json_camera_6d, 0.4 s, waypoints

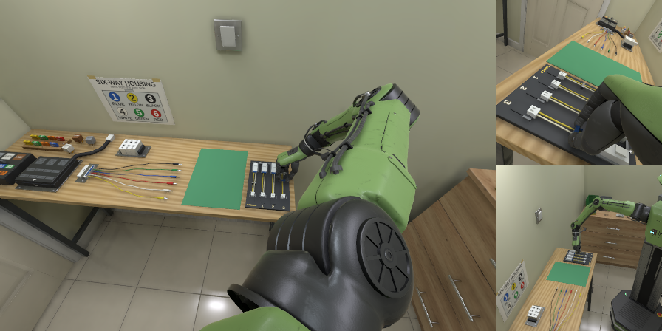R 137 53 803, -7 81 58, -100 -9 1, 3, tips 15 35 124, 16 61 125, 7 45 63, -10 43 56. Head -55 48. Camera 1460, 0 -67 -74
{"arm": {"position": [0.137, 0.053, 0.803], "rotation": [-0.061, 0.580, -0.812, -0.996, -0.089, 0.011], "gripper": 0.003, "thumb": [0.015, 0.035, 0.124], "index": [0.016, 0.061, 0.125], "middle": [0.007, 0.045, 0.063], "ring": [-0.010, 0.043, 0.056]}, "head": [-0.961, 0.839]}

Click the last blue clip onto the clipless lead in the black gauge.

{"arm": {"position": [0.140, 0.038, 0.820], "rotation": [-0.104, 0.633, -0.768, -0.994, -0.096, 0.055], "gripper": 0.000, "thumb": [0.016, 0.045, 0.121], "index": [0.017, 0.049, 0.122], "middle": [0.007, 0.045, 0.063], "ring": [-0.010, 0.043, 0.056]}, "head": [-0.960, 0.838]}
